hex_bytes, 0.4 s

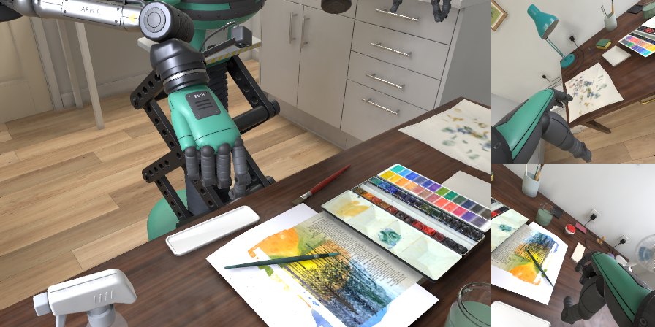R -34 353 490, 1 100 0, 51 0 -86, 35, tips 15 13 111, 15 82 113, 6 44 74, -10 40 66, -21 39 60. L 420 271 1099, 0 100 0, -72 0 69, 96, tips 15 12 123, 21 -106 124, 4 -106 125, -13 -107 122, -28 -104 102. Base. Camera 1270, 0 55 84, 100 0 0

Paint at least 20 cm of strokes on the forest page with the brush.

7EB7F87E38067EB7F29C78047F280E800800800800800800800800800800800800800800800800800800000800800800800800800800800800800800800800800800800800800
